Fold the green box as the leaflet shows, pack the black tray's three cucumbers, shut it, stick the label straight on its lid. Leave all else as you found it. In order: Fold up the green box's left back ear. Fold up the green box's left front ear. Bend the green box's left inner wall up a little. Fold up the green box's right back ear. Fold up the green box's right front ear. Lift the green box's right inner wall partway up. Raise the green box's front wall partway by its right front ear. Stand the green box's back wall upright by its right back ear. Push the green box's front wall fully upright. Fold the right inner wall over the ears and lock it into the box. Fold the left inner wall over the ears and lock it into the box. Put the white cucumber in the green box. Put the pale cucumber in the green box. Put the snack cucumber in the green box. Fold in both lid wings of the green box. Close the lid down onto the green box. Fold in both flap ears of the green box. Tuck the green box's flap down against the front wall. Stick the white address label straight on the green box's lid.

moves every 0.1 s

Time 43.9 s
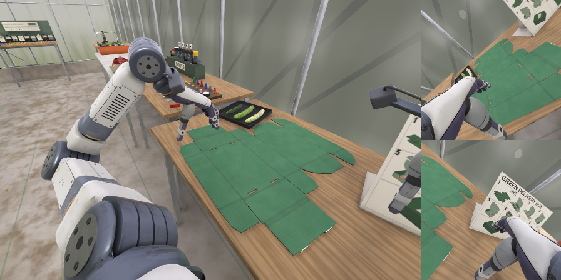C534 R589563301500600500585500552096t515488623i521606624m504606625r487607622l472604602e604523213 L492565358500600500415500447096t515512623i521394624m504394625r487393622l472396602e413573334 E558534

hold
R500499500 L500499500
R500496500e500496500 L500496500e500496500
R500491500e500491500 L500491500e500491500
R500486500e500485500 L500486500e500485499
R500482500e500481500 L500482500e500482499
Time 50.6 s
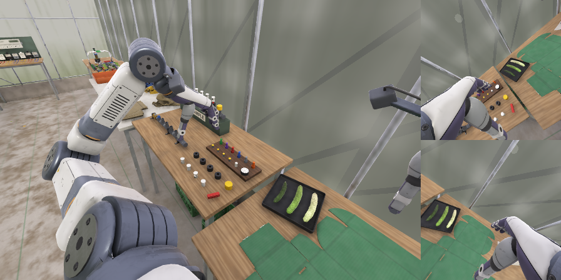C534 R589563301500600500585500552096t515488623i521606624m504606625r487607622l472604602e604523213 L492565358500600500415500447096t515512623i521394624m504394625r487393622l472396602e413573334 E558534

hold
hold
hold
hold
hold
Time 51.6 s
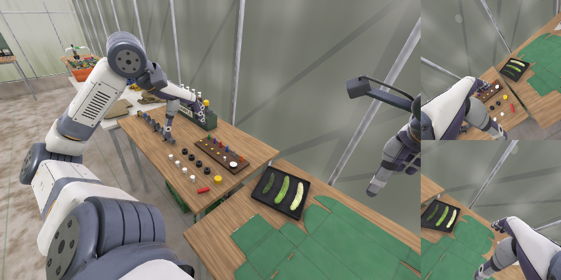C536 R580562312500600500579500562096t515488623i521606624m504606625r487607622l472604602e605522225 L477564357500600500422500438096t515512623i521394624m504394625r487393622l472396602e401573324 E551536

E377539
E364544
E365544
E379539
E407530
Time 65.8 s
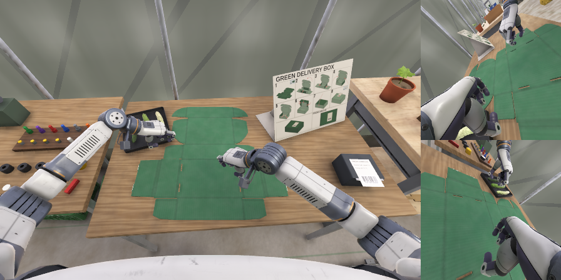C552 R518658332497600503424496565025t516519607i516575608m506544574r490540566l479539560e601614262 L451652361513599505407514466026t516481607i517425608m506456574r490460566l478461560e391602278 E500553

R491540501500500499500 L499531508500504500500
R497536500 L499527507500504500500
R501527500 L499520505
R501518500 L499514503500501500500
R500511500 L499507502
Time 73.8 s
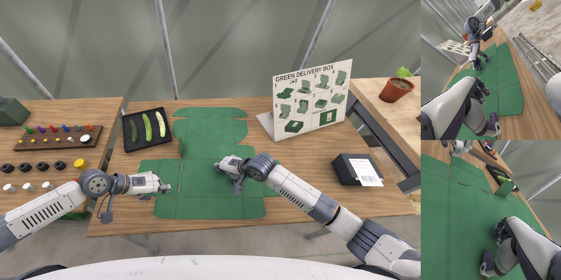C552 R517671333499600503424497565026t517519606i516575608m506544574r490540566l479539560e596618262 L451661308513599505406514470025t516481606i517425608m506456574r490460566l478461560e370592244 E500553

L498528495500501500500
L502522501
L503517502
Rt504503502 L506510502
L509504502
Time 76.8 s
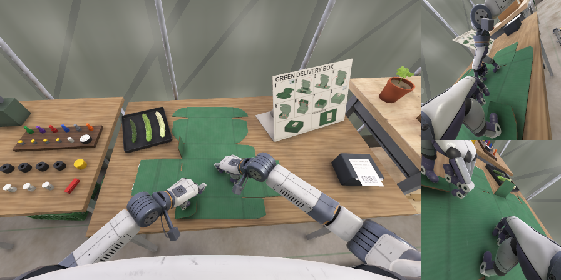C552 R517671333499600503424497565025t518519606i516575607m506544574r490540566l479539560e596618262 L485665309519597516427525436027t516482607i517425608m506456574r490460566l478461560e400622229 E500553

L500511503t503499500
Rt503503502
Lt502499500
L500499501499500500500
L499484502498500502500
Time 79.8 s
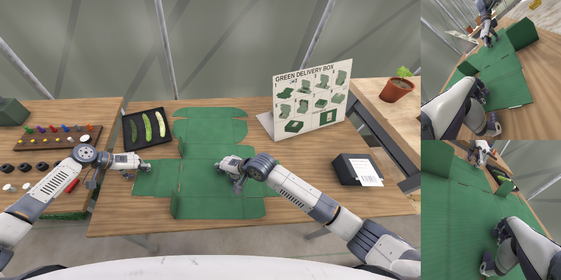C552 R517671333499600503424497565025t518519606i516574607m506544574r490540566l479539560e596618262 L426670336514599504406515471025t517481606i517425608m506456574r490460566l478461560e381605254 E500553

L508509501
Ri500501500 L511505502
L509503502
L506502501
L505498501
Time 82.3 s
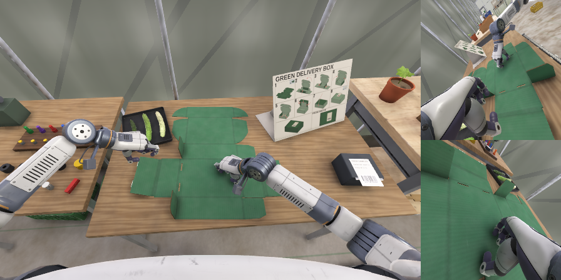C552 R517671333499600503424497565025t518519606i516575607m506544574r490540566l479539560e596618262 L441637336513599504405514471025t516481606i517425608m506456574r490460566l478461560e375596258 E500553

L509503500500497500500
L527508498500491501500
L545515496499486502500
L557519496498483502500
R500507499 L557521498498483502500
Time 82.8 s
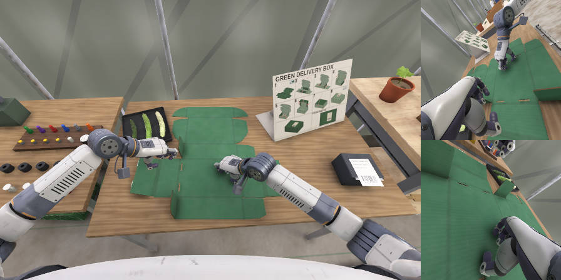C552 R517671333499600503424497565025t518519606i516575607m506544574r490540566l479539560e596618262 L460643334510599505413511452025t516481606i517425608m506456574r490460566l478461560e381603259 E500553

R501497499 L550523500499486502500
R501486499t503503502 L540526502499489503500
R501477500t501500501 L535529501498492503500
R506476506501499502500t497497499 L529530499498494503500
R515483516502495502500t496497498 L521532499499495503500
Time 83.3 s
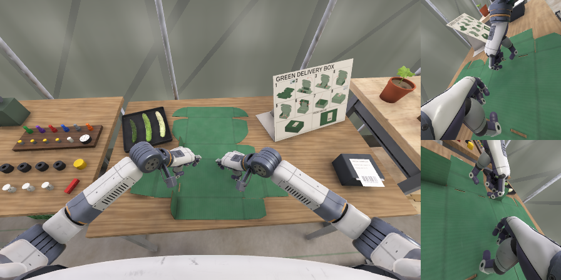C552 R519662334497600503423496564023t519521608i516575607m506544574r490540566l479539560e599616262 L479657333504600503421505438025t516481606i517425608m506456574r490460566l478461560e398617261 E500553

R527487531502491503500 L512535500499497502500
R538485544503487505500 L505537500
R544483550503485505500e514474525 L501533501
R544485548503485505500 L500524500
R537494539502486504500 L500515499
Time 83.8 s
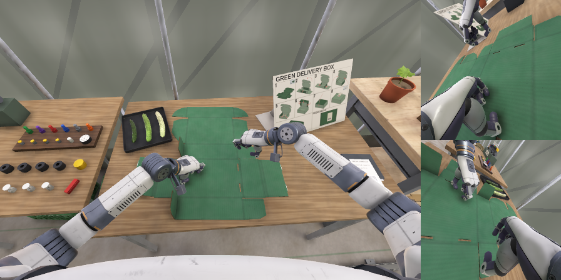C552 R538655356489599507411487544025t517520606i516575607m506544574r490540566l479539560e606605273 L481671333503600502423504437025t516481606i517425608m506456574r490460566l478461560e404621259 E500553

R529507529501488502500 L499514499
R522517522500490500500 L499515500
R517522517499493500500 Lt501501501
R511518512500495500500
R505510506
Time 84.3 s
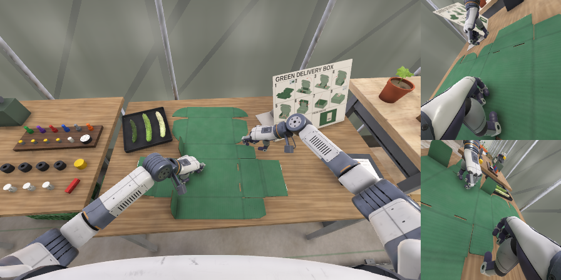C552 R548662364486599505406485531025t517520606i516575607m506544574r490540566l479539560e601604282 L481671334502600503423503437025t516480606i517425607m506456574r490460566l478461560e404621260 E500553

Li499500500
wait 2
Lt501502502
hold
R500503503
R501504505
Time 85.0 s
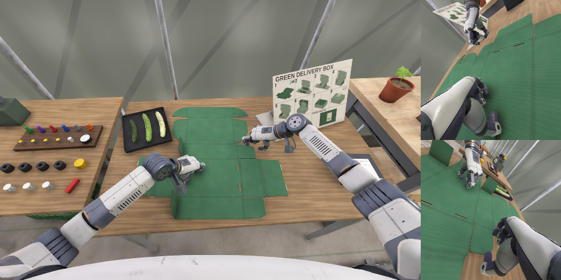C552 R548663365487599505406486531025t517520606i516575607m506544574r490540566l479539560e600604282 L481671334502600502423503437025t517480606i516426607m506456574r490460566l478461560e404621260 E500553

Li499500501
R500502504
hold
Lt501502502
hold
R500505502
R499512502
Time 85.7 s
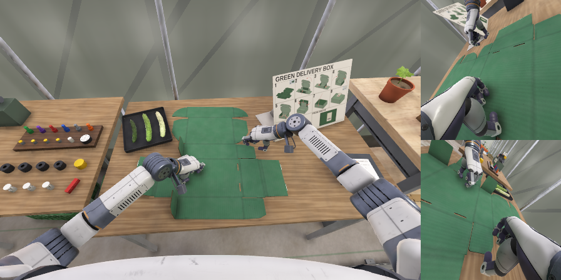C552 R548664365487599506406486531025t517520606i516575607m506544574r490540566l479539560e600604282 L481671334502600503423503437025t517481606i516426608m506456574r490460566l478461560e404621260 E500553

R499518502
R498520503
R496518503 Lt501501503
R492511502
R491505502 Li500499501
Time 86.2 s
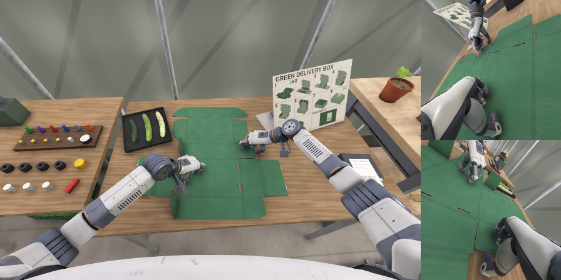C552 R546671365487599506406486531025t517519606i516575607m506544574r490540566l479539560e596607283 L481671334502600503423503437025t517481606i516426608m506456574r490460566l478461560e404621260 E500553

hold
R494500502499500500500t500501500
R495495502 Li499498500
R494489502500500501500
R493483502501500504500
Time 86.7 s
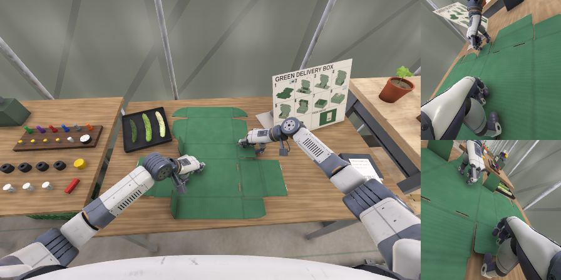C552 R545667365487599506406486531027t515517608i516575607m506544574r490540566l479539560e596606283 L481671334502600502423503437026t517481606i516425608m506456574r490460566l478461560e404621260 E500553

R492481502502501507500t502503498
R490481502503503510500t502504498 Lt502501503
R488482502503504512500t502504498
R486483502503505512500t503504498
R485486502503505512500 Lt503501503
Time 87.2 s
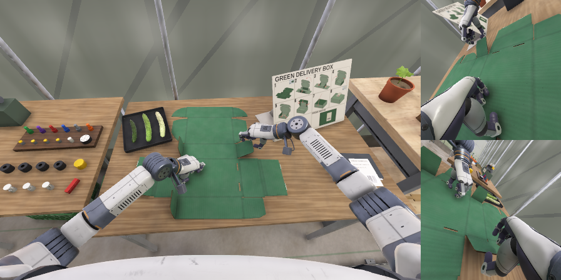C552 R541656366471595513412468535024t517520605i516575607m506544574r490540566l479539560e599607279 L481671334502600503423503437026t516481606i516425608m506456574r490460566l478461560e404621261 E500553

R483490502503505510500
R482494502502505507500 Lt503500503
R480497502500505502500t502499501e500502497 Lt504500503i500500501
R477501502498506496500t501498502
R472506502495507491500t501497502 Li500501500
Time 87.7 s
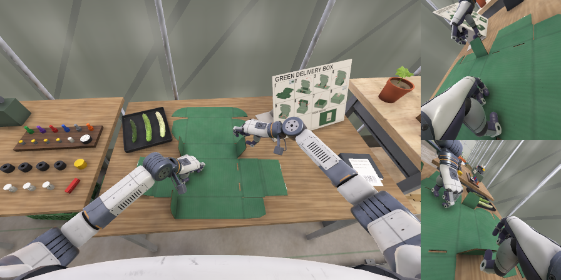C552 R532651367469594517417465543021t518523604i516575607m506544574r490540566l479539560e600608277 L481671335502600503423503437026t517481606i516425608m506456574r490460566l478461560e404621261 E500553

R468510502494509491500t500496502
R465514503496510495500t499494503
R466518503499510498500t498492503
R467514504501510500500t498496502 Lt504500503
R474519503500510500500
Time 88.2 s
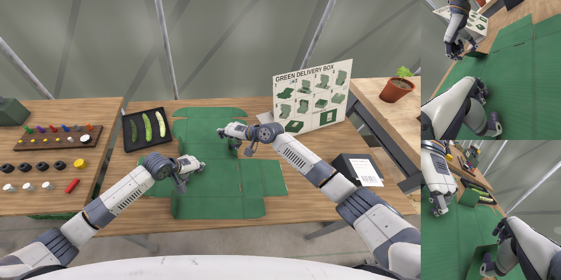C552 R516656367478596517423472558027t516517607i516575607m506544574r490540566l479539560e593610280 L481671334502600502423503437026t518481606i516426608m506456574r490460566l478461560e404621260 E500553

R482525503500510500500t499500500
R490527503499508499500
R495525503497505497500t500501500
R498520503496502495500t501501500
R499512503
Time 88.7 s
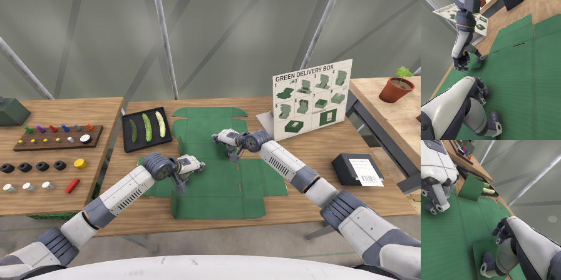C552 R512667368484598515428478566026t516518607i516575607m506544574r490540566l479539560e585615279 L481671334502600502422503437026t518481606i516426608m506456574r490460566l478461560e404621261 E500553

Rt502501500
R501503502499500500500t502501500
R501497502499500499500
R501482502498500498500t502501500 Lt503499503
R503467502497499497500
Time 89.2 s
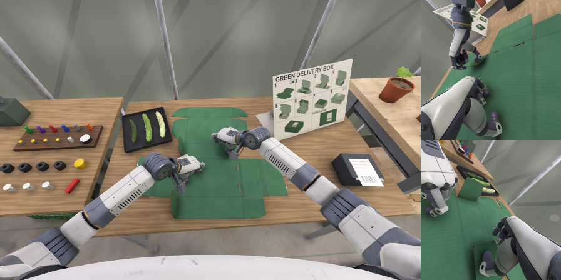C552 R513662367487598513427481566025t519519607i516575607m506544574r490540566l479539560e585614280 L481671334502600502422503437026t518481606i516426608m506456574r490460566l478461560e404621260 E500553

R508458500497497497500
R513459498497494498500t498500500
R517465496498491498500
R519476491499490499500t498500500
R523489480499491500500
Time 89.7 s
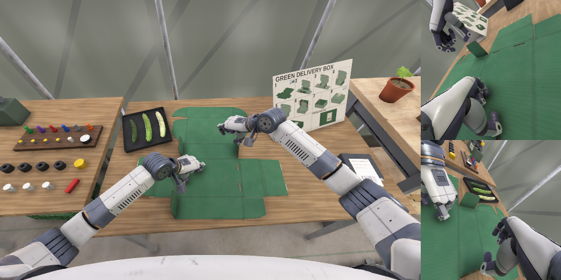C552 R521645363489599509419485557025t517519607i516575607m506544574r490540566l479539560e595607283 L481671334502600502423503437026t518481606i516426608m506456574r490460566l478461560e404621260 E500553

R527498468499491500500
R531503453499491500500
R532503444499491500500
R530503440499492500500
R526503447499493500500
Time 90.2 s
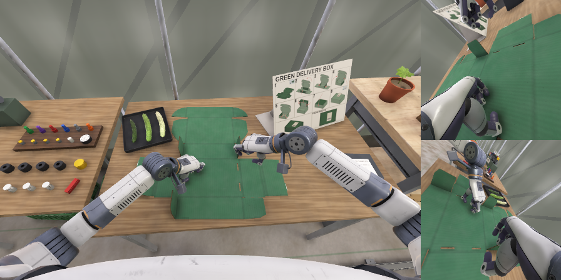C552 R535645336488599507411486544025t517519607i516575607m506544574r490540566l479539560e615602265 L481671334502600502423503437026t518481606i516426608m506456574r490460566l478461560e404621261 E500553

R519503459499495500500
R513502474499497500500
R505502489
hold
R500502503
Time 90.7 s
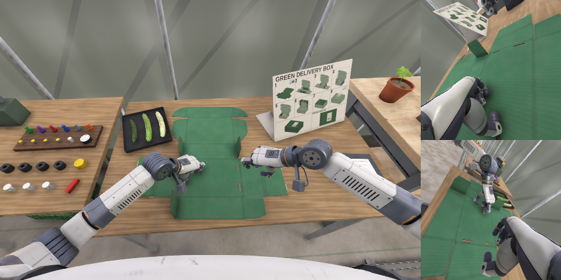C552 R540645326488599507410486541025t517519607i516575607m506544574r490540566l479539560e623596255 L481671334502600502423503437026t518481606i516426608m506456574r490460566l478461560e404621260 E500553

hold
R500502502
R503507495500499500500
R507514484500497500500
R513525471500495500500
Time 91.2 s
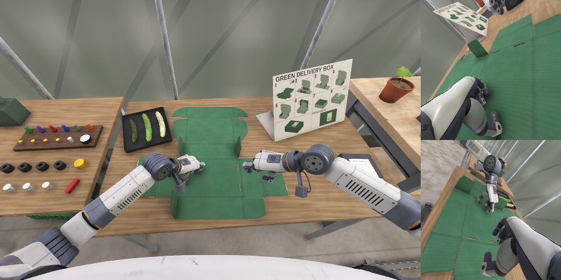C552 R542649321488599506409486538025t517519607i516575607m506544574r490540566l479539560e624595253 L481671334502600502423503437026t518481606i516426608m506456574r490460566l478461560e404621260 E500553

R516533463499494500500
R516536464499494500500
R512535472500495500500
R507531485
R502528495
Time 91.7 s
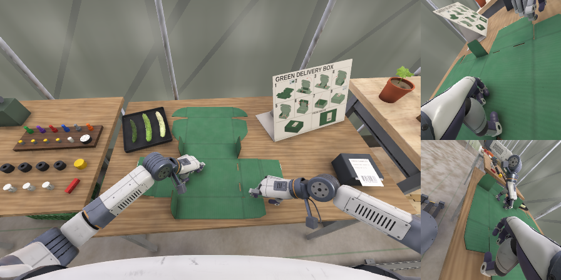C552 R548665307487599506406486531025t517519607i516575607m506544574r490540566l479539560e628592243 L481671334502600502423503437025t518481606i516426608m506456574r490460566l478461560e404621261 E500553

R498522501
R496518502 Lt503498503
R494511503
R491505503
R492503502
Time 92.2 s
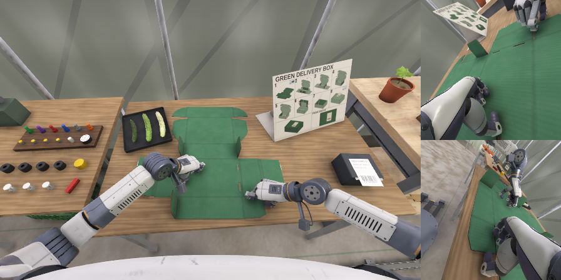C552 R545671307488599506406487531026t516519606i516575607m506544574r490540566l479539560e625596243 L481671334502600503423503437025t518481606i516426608m506456574r490460566l478461560e404621261 E500553

R495502501
R496498501
R496493502
R495486502500500503500 Li500499500
R493481502501500506500t502502499
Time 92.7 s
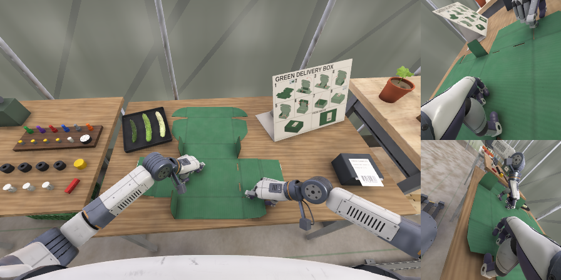C552 R544667307486599506406485531027t516517608i516575607m506544574r490540566l479539560e625595243 L481671334502600502423503437026t517481606i516425607m506456574r490460566l478461560e404621260 E500553

R492479502502502509500t502503498
R490480502503504511500t502504498
R487481502504505512500
R485483501504505512500t503505498e502497492
R484487502503505511500
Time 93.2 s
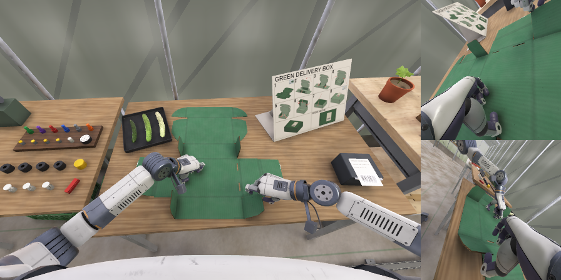C552 R540656307469594514413466535025t516519606i516575607m506544574r490540566l479539560e628591240 L481671335501600503422503437026t517481606i516425607m506456574r490460566l478461560e404621261 E500553

R482491502502505509500 Li500501500
R480495502501505505500
R477498502499505500500
R475503503497505496500
R474507504495506493500t501497502
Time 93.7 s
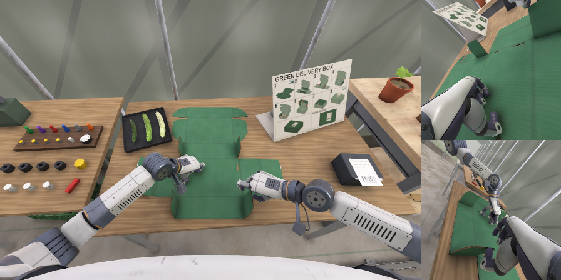C552 R531651308469594516416465542017t519527603i516575607m506544574r490540566l479539560e627593241 L481671335502600503422503437025t517481606i516426607m506456574r490460566l478461560e404621261 E500553

R473510505495508492500t500494504
R471511506497510495500t499491504 Lt504498504
R469506506500511498500t498495502
R470511504500511499500t497497501
R473517504500511500500
